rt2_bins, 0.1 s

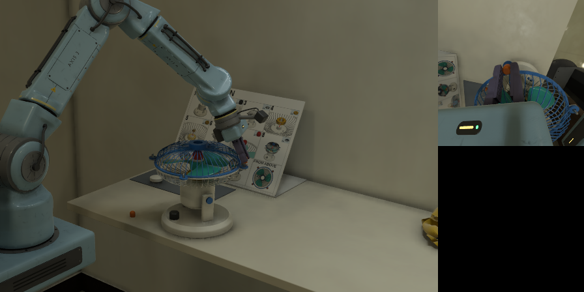R 568 -240 203, 15 -39 -91, -93 -38 1, 14. Camera -748 -1129 735, 77 56 -30, 60 -80 2

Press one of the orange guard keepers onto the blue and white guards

0 128 128 125 128 128 128 255
